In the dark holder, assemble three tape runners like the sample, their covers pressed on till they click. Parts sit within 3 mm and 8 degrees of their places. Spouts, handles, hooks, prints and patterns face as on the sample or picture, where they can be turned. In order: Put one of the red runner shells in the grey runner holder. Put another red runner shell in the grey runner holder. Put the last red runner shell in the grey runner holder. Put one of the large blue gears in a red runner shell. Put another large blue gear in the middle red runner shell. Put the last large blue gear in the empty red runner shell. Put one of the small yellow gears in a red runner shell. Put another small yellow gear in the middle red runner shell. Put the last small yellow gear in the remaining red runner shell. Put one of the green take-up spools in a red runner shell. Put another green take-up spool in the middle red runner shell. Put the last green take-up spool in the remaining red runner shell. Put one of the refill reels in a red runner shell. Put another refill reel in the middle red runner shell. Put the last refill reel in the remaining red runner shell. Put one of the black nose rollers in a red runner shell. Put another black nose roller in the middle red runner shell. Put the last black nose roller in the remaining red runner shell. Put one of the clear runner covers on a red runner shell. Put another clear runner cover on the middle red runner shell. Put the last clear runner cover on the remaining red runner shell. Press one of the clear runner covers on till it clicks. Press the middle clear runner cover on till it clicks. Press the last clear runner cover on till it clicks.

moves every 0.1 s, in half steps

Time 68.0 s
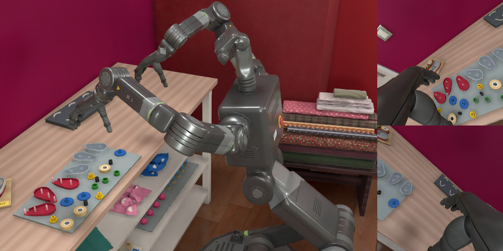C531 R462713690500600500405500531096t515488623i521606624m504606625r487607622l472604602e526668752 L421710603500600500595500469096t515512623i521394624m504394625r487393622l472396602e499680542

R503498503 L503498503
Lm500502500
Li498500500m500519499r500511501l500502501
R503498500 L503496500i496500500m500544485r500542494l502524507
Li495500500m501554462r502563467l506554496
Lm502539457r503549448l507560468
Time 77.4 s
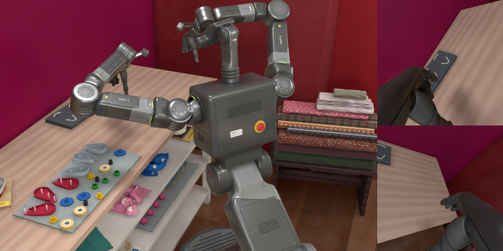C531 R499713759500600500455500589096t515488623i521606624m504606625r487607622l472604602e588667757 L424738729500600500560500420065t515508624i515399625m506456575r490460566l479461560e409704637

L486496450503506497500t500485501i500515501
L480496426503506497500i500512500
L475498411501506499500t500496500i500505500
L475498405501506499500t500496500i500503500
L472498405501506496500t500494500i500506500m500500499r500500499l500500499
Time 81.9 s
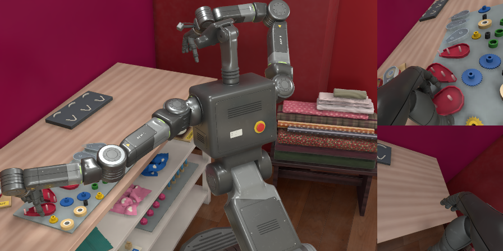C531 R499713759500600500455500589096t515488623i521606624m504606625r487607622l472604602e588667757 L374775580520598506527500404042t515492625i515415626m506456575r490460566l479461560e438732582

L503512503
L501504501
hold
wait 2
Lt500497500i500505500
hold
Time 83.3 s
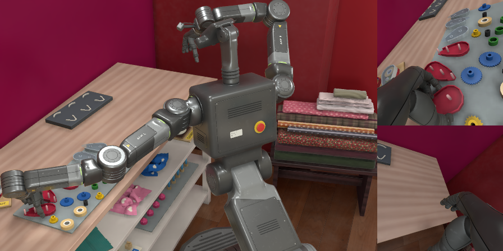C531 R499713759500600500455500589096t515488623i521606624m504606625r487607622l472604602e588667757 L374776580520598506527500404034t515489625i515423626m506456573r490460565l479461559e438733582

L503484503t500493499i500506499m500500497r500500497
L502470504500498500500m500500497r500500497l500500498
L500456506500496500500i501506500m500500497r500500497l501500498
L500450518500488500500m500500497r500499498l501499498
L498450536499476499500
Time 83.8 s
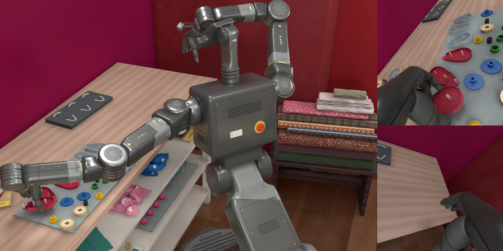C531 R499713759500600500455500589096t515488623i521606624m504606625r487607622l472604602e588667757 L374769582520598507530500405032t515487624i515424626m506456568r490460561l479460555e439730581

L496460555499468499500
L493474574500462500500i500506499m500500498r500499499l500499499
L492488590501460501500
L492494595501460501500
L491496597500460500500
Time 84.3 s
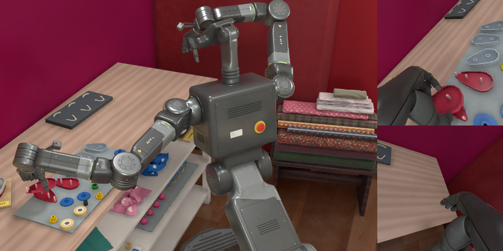C531 R499713759500600500455500589096t515488623i521606624m504606625r487607622l472604602e588667757 L372763600517598512558500419032t515487624i515424625m506456566r490458559l479459554e450735575

L491498597500460500500
L491498597501460501500
L491498597501460501500
L491498597501460501500
L491498597501460499500
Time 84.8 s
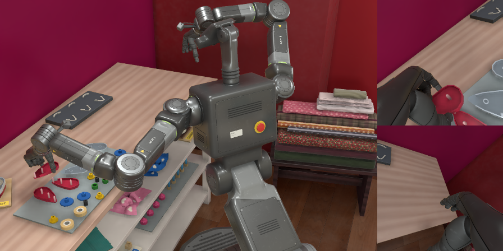C531 R499713759500600500455500589096t515488623i521606624m504606625r487607622l472604602e588667757 L369763624512598517583500444032t515487624i515424625m506456566r490458559l479459554e453734573

L491498597501460499500
L490496598500460500500
L491496597501460501500
L492496595501460501500e449482530
L492498595501458501500
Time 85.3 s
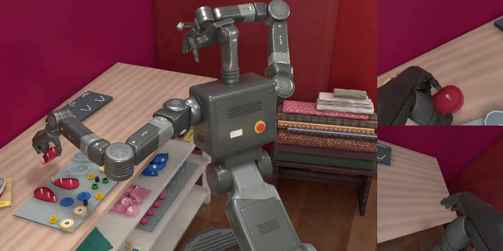C531 R499713759500600500455500589096t515488623i521606624m504606625r487607622l472604602e588668757 L367763649505598520597500475032t515487624i515424625m506456566r490458559l479459554e443726578

L491498597500458500500
L491498597500460500500
L491498597500460500500
L491496597500460500500
L491496597501460501500
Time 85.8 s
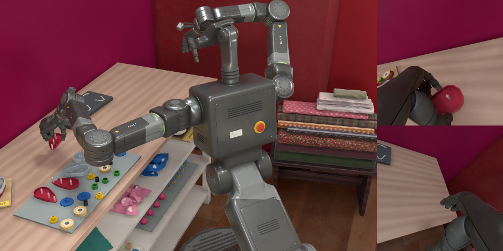C531 R499713759500600500455500589096t515488623i521606624m504606625r487607622l472604602e588668757 L364763673498598520600500510032t515487624i515424625m506456566r490458559l479459554e424723594

L492498595501460501500
L492498595500460500500
L492498595500460500500
L492498595500460500500e452498626
L492496595500460500500e463494628
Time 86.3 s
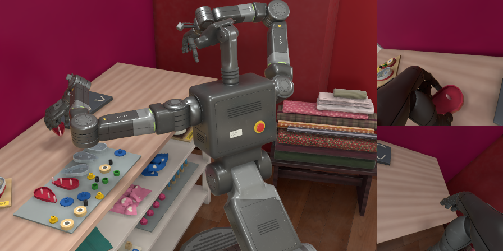C531 R499713759500600500455500589096t515488623i521606624m504606625r487607622l472604602e588668757 L361764697491598519590500543032t515487624i515424625m506456566r490458559l479459554e409724623

L491494597500460500500
L492498595500460500500
L492500595499460501500
L494502594500460503500
L494506594501462501500
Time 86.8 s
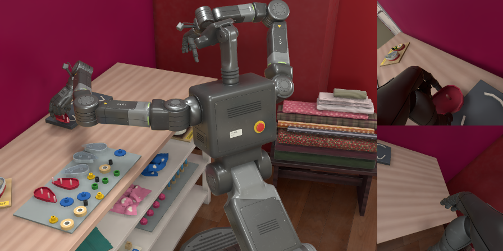C531 R499713759500600500455500589096t515488623i521606624m504606625r487607622l472604602e588668757 L359764722485598514569500572032t515487624i515424625m506456566r490458559l479459554e406723658

L492512587501462501500
L494516573500462500500
L497516551499468501500
L500510527500478503500
L500504508
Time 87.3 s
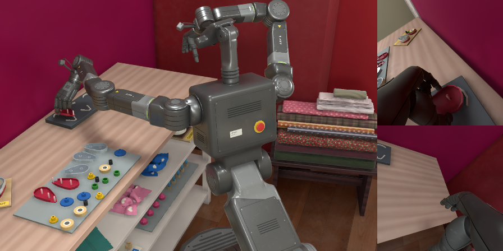C531 R499713759500600500455500589096t515488623i521606624m504606625r487607622l472604602e588667757 L357768738482598509546500589032t515487624i515424625m506456566r490458559l479459554e416724687

L500500500501496501500
hold
hold
hold
hold
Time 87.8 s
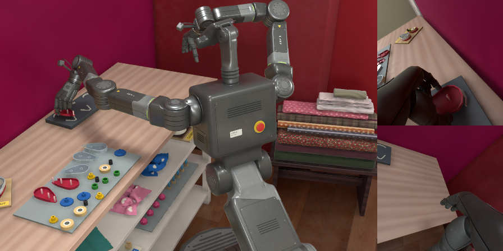C531 R499713759500600500455500589096t515488623i521606624m504606625r487607622l472604602e588667757 L357768739481598509544500590032t515487624i515424625m506456566r490458559l479459554e417724689

L504496498
L505494497
L505492497
hold
hold
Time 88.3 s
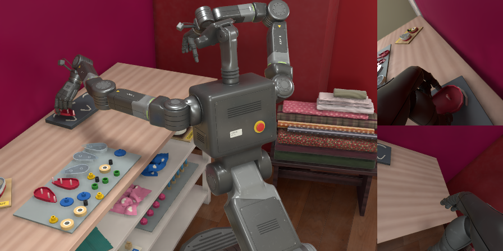C531 R499713759500600500455500589096t515488623i521606624m504606625r487607622l472604602e588667757 L357768738481598509544500590032t515487624i515424625m506456566r490458559l479459554e417724688

hold
L501504499500502503500
L499512499503502505500
L497514497503502508500
L497512497505502510500e493504483
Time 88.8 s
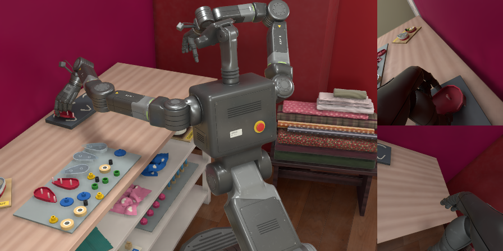C531 R499713759500600500455500589096t515488623i521606624m504606625r487607622l472604602e588668757 L356770738477597511545500589032t515487624i515424625m506456566r490458559l479459554e416726686

L501508499
L505506497502500504500
L508504497
L508502497500500500500
L507500495498500496500
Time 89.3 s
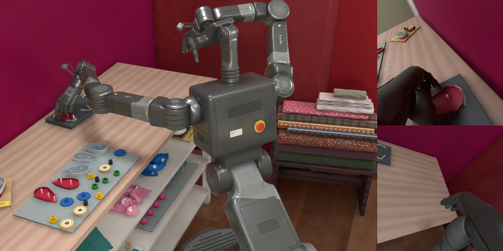C531 R499713759500600500455500589096t515488623i521606624m504606625r487607622l472604602e588667757 L357772738475596512546500589032t515487624i515424625m506456566r490458559l479459554e414726684

L505500497497500492500
L503500500495500490500
L501500501495500490500t498494500i501506499
L500500500
L501498499498500496500
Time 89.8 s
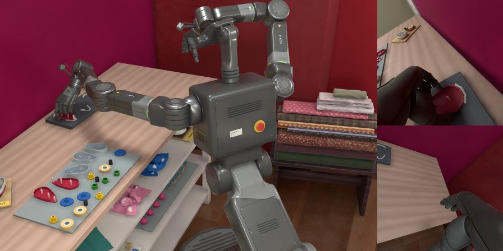C531 R499713759500600500455500589096t515488623i521606624m504606625r487607622l472604602e588667757 L357774738482598509546500589032t514488624i515425625m506456566r490458559l479459554e417726687

L501498499
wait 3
Lt500497500i500503500
Lt501500500i500500501
Lt500501500i500499500
Lt500502500i500499500
Lt499502500i500498499
Lt500503500i500497500
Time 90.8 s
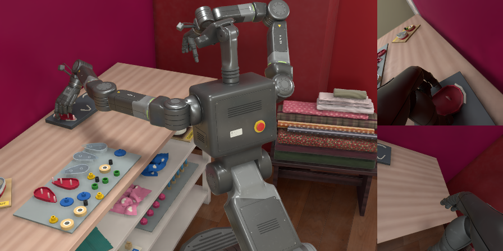C531 R499713759500600500455500589096t515488623i521606624m504606625r487607622l472604602e588667757 L357774738483598509546500589036t514491624i515422625m506456566r490458559l479459554e417726688

Lt500505500i500492500m500500503r500500502l500500502
Lt501503500m500500506r500501504l500501504
Lt501500500i500495500m500500506r500501505
Lm500500504r500501503l500502503
L504490498m500500503r500500502l500501502
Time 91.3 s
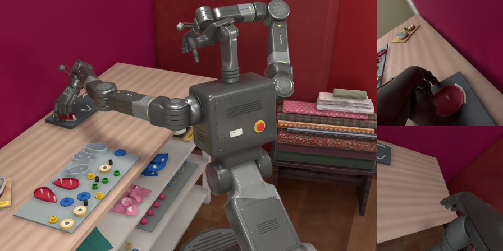C531 R499713759500600500455500589096t515488623i521606624m504606625r487607622l472604602e588667757 L357774738483598509546500589042t515493624i515414625m506457573r491460564l478461558e417726688

L504482498r500500502
L503470500t500498500i500502500
L501460499500502500500t500494500i500506500m500500498r499500499l501500499
L504454493500508500500t500499500i500501500m500500501r499500500l501500500
L506456484501518501500t500495500i500505500m500500499r500500499l500500499
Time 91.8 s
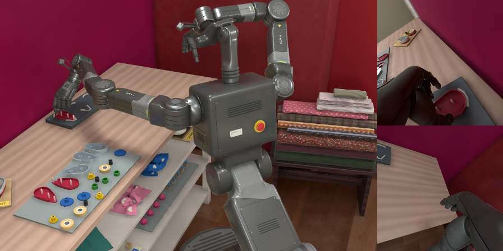C531 R499713759500600500455500589096t515488623i521606624m504606625r487607622l472604602e588667757 L357765738483598510549500587037t515490624i515417625m506457574r490460565l479461559e416723687

L508468470501528501500t500501500i500498500m500500501r500500501l500500501
L512482457501534501500
L514492445501538501500
L518496438503542503500e469500381
L519496437503542503500
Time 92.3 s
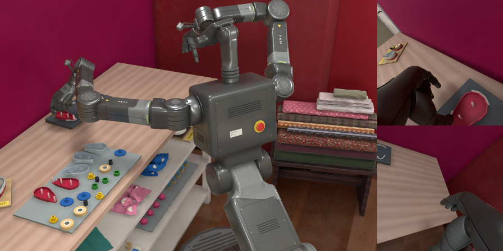C531 R499713759500600500455500589096t515488623i521606624m504606625r487607622l472604602e588667757 L360763725485598516574500567039t515490624i515416625m506457574r490460566l479461560e407723662

L521496435501542501500
L521496438501540501500
L519498437503540500500
L519498437503540500500
L518496435503542500500
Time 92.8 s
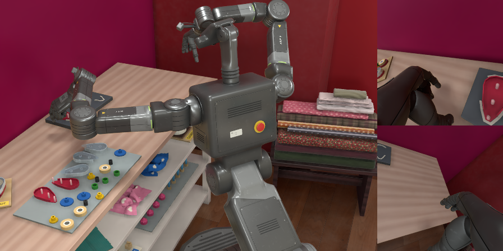C531 R499713759500600500455500589096t515488623i521606624m504606625r487607622l472604602e588667757 L364763709491597522593500537039t515490624i515416625m506457574r490460566l479461560e407723633

L516496437504542501500
L516496437504540501500
L518498435503540500500
L516496437503540500500
L516496437503540500500
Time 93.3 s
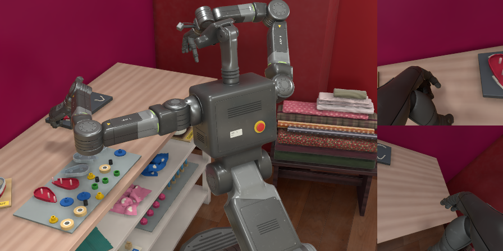C531 R499713759500600500455500589096t515488623i521606624m504606625r487607622l472604602e588667757 L368763693500596527600500502039t515490624i515416625m506457574r490460566l479461560e416723607

L516496437504540501500e554504419
L516498437504542498500e555506426
L516498437504542498500e555506436
L515498438503542500500e552506445
L515496438503540500500e550508451
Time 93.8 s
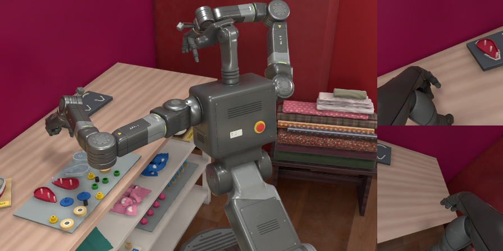C531 R499713759500600500455500589096t515488623i521606624m504606625r487607622l472604602e588668757 L372763678510595528594500466039t515490624i515416625m506457574r490460566l479461560e429724589

L515498438504540498500e546510458
L516496437504542498500e542514465
L518500438501542499500
L517498440501542499500
L515496441501542499500
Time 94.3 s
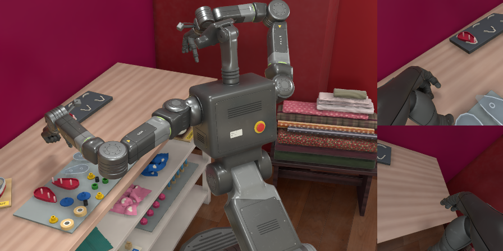C531 R499713759500600500455500589096t515488623i521606624m504606625r487607622l472604602e588668757 L376762661521594525576500435039t515490624i515416625m506457574r490460566l479461560e439727580

L515498441503542497500
L517498440503542497500
L517498440501542499500
L517498440500542497500
L517498442500542497500e491512508
